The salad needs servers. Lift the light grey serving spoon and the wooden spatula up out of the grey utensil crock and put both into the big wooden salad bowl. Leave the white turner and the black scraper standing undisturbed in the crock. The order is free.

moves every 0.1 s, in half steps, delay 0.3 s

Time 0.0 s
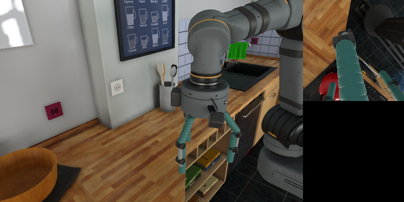C525 R529592355501600500571499570128e585512373

hold
B505500500
B517500500
B533501500
B546501499
B554500499
B555501500
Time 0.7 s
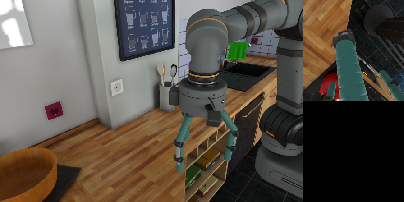C525 R523592361500600500571500570128e580512378

B550501500
B539500500
B524500500
hold
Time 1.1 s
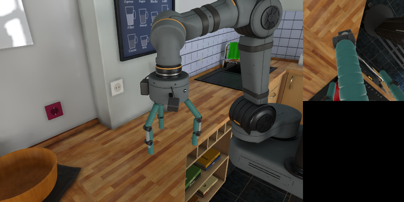C525 R506592378501600500571499570128e564512394

hold
hold
hold
hold
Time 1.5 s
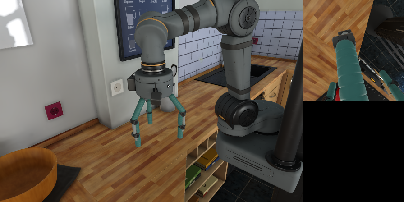C525 R503592381501600499571500570128e559512399

hold
hold
hold
hold
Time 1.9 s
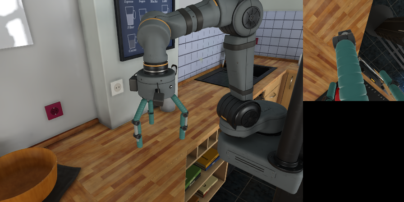C525 R504592381501600500571500570128e560512398

hold
R503500510500498500461
R508498522500494500500
R512498542500490497500
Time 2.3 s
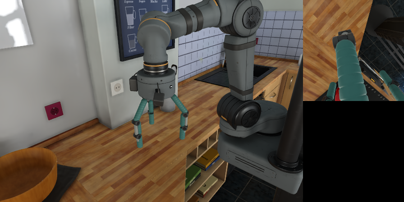C525 R504592381501600500571499570128e560512398

R515498564502486496500
R519496584502482496500
R525494597502478496500
R527494603502478496500
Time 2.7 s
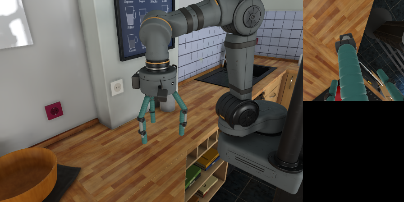C525 R506592389502600500566499575109e562512403

R526494601502478496500
R525494600503476495500
R523494601505476496500
R522494602503476497500
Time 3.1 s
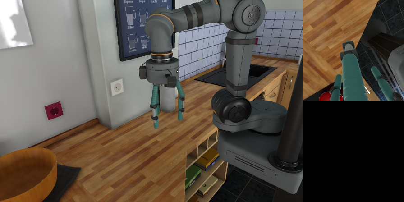C525 R512590411504600500553498585089e568512412

R522494602503476497500
R522492602506476498500
R522492602507474499500
R520492604506474500500
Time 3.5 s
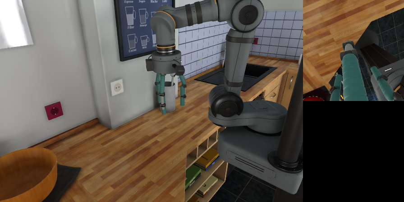C525 R516589432505600503536496593089e571512420

R521492608506474500500
R521490608507474502500e505500527
R520490607508474503500
R519490605508474503500
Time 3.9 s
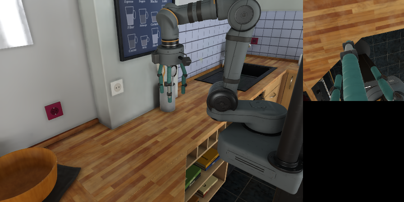C525 R521587455503600507518493598089e574512427

R520492607510474502500
R520492609511474504500
R520492609512474505500
R520490607514474507500
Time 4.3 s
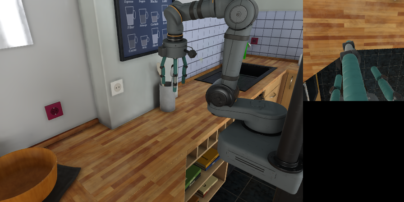C525 R526585478499599512498488599089e575512435

R520490607515474508500
R523492607515474508500
R523494607518474509500
R524494608521476509500
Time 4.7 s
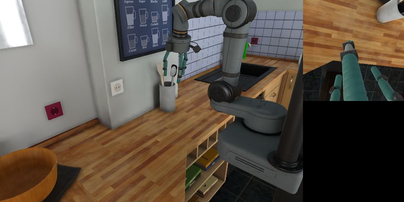C525 R530583502491598519480479596089e577512444

R527496606521476509500
R529496604522476510500
R530498606525478510500
R533500603526480509500
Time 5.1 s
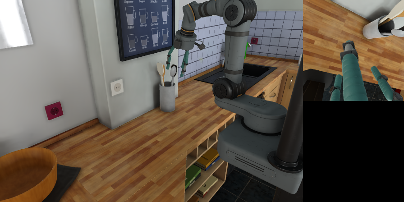C525 R536582525480594529464466587089e582512453

R532502596526482509500
R530502582523486509500e526502530
R525502563519490507500
R515502540512492505500
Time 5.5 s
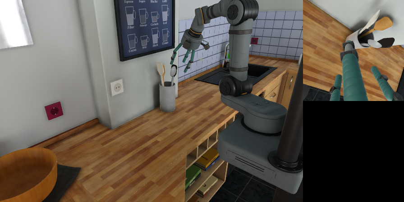C525 R543583548469586541454449572089e588512462

R508502522508496503500
R503500510
hold
hold
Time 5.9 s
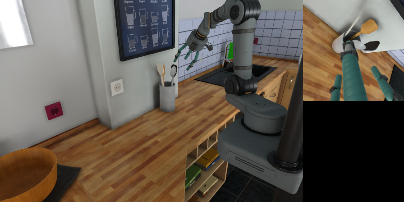C525 R547583558463580547452440564089e592512467

hold
R497506505500498500500
R493514511500496500500
R487528522503494500500
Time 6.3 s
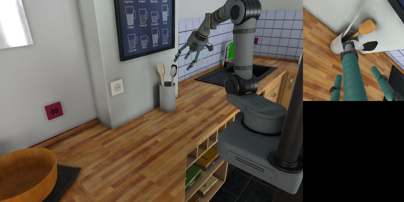C525 R547583558463580548452440564089e592512467

R479540531503492500500
R477548535502492499500
R477550535501494502500
R478546529501496502500
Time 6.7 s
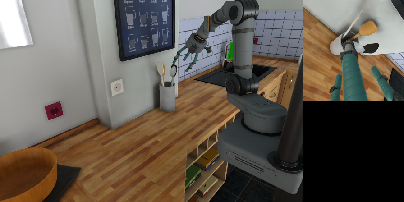C525 R545589562461579547449439561089e591513473

R481542524
R482536518
R485532516
R489524515
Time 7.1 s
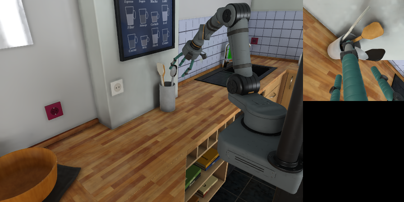C525 R540600569460579546447439559089e589516484

R491518511
R495510507
R497506503500500500470
R498502501
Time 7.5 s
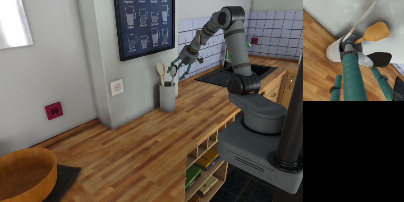C525 R537605572460579546447439559089e586519488

R498502501
hold
hold
hold
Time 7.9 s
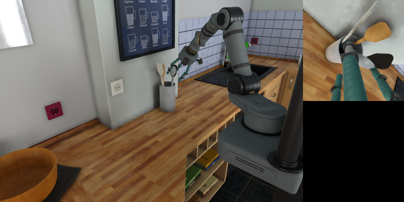C525 R537606573460579546447439559077e586519489

hold
hold
hold
R502496499
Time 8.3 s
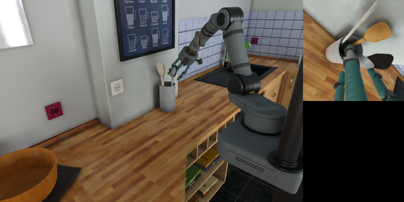C525 R537606573460579546448439559066e586519489

R502488499503500500500
R503478497
R505466496501502502500
R505454496
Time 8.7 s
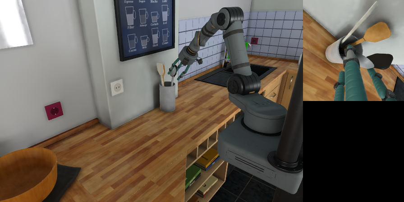C525 R537604572460578547448438558066e586519489

R503442495501500502500
R505430493503500503500
R506418492501502504504
R508408488502502506490
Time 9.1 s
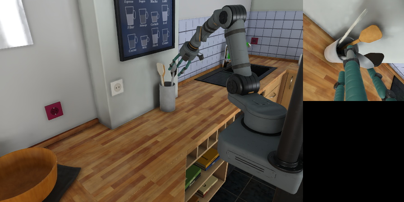C525 R538593571459578548449437558066e587517484

R507400486504502505500
R505398485504502505500
R505400485502502506500
R504414486504502505504
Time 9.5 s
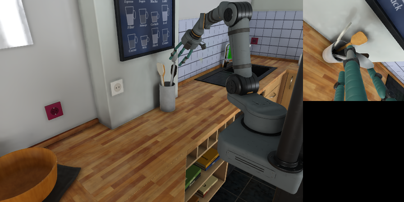C525 R539576569457576550451434558065e590514476

R504432489504502505500
R501452492
R500472494
R500488497501500502500
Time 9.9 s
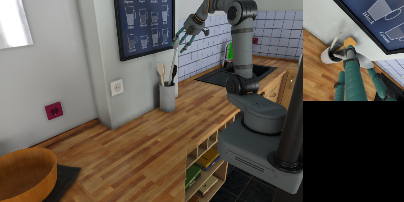C525 R540556566456573552455431557066e592513472

hold
hold
hold
R498498501500500500490
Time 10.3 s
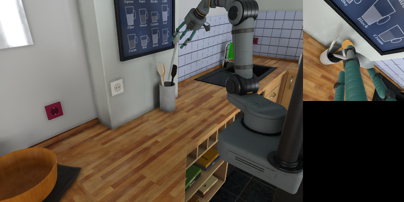C525 R541553565455572553455431557066e592513471

hold
R500500500
hold
R500500500500500500504
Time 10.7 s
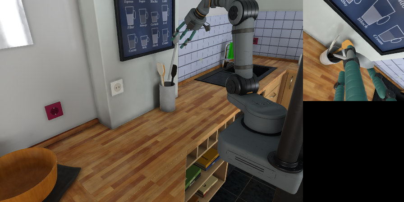C525 R540553565455572553455431557065e592513471

R500500500
hold
hold
R498500494498502501500
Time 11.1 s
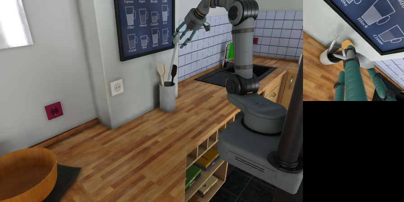C525 R540553565455572552455431557066e592513471

R495500485494504502500
R488500471488508502500e484498487
R479500457484510503490e476498481
R464502439480516504500e474498475
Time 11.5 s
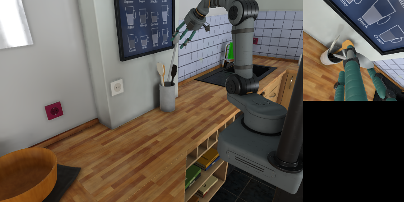C525 R540553563455573551457432560066e592513471

R454502424474520504500e469498473
R446502412471520503500
R441504409471520503504
R435506408474520504500
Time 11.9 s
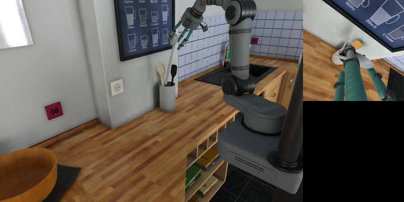C525 R533553552459579545466440573065e586512465

R431504409474520504500
R429504411475520505500
R429508413477518504490
R429508413477518504500
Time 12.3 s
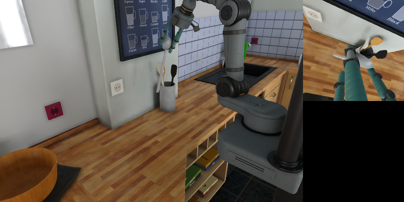C525 R519554532463586535480456587066e578512460

R426508413477518504500
R426510413477518504500
R426512416479518503504
R427514418480518504500
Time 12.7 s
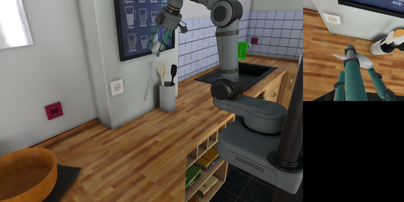C525 R501556511465591524496473596065e568512456

R426514416480518504500
R424516417480518504500
R424518417480518504500
R423520419480518504490
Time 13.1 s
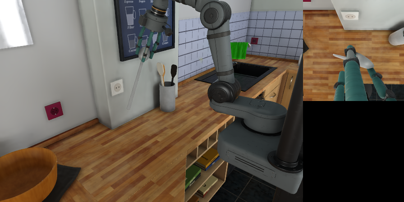C525 R485559492467593515510488599066e558513452

R424520420480518504500
R424524420480518504500
R426526419481518506500
R424528420481518506504
